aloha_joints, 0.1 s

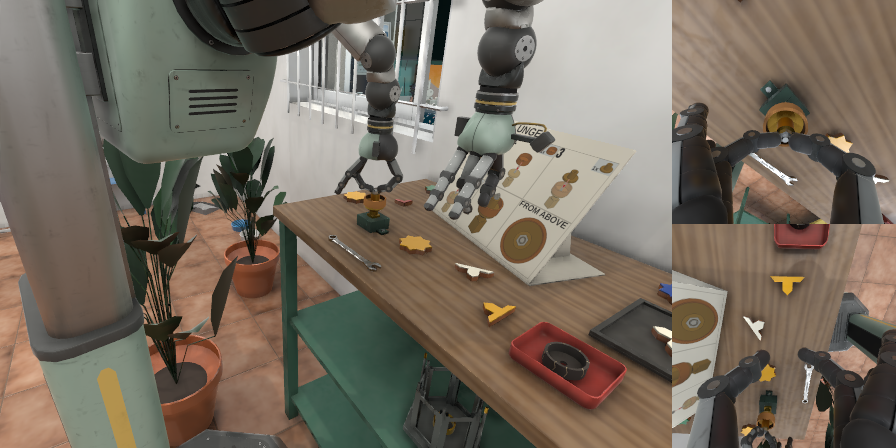R joints 121 54 -123 125 -74 10 -22, 435 -276 184, 1 0 -100, -100 1 -1, 32, tips 0 -25 145, 23 103 129, 0 24 146, -23 100 131. L joints 113 3 -134 96 -45 19 -54, 517 28 95, 0 0 -100, 57 -82 0, 7, tips 0 14 129, 23 -88 140, 0 -10 131, -23 -88 140. Torso joints 798. Base. Camera -138 -559 401, 61 68 -41, 75 -66 4
[1.974, 0.055, -2.340, 1.676, -0.794, 0.325, -0.936, 0.06, 0.000, 0.014, 0.129, 0.023, -0.088, 0.140, 0.000, -0.010, 0.131, -0.023, -0.088, 0.140, 2.110, 0.941, -2.139, 2.188, -1.298, 0.173, -0.377, 0.25, 0.000, -0.025, 0.145, 0.023, 0.103, 0.129, 0.000, 0.024, 0.146, -0.023, 0.100, 0.131, 0.798, 0.000, 0.000, 0.000]

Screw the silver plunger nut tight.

[1.975, 0.052, -2.343, 1.672, -0.792, 0.330, -1.407, 0.00, 0.000, 0.003, 0.122, 0.023, -0.087, 0.141, 0.000, 0.007, 0.119, -0.023, -0.085, 0.141, 2.111, 0.941, -2.139, 2.187, -1.299, 0.175, -0.377, 0.25, 0.000, -0.026, 0.145, 0.023, 0.102, 0.129, 0.000, 0.023, 0.146, -0.023, 0.104, 0.128, 0.797, 0.000, 0.000, 0.000]
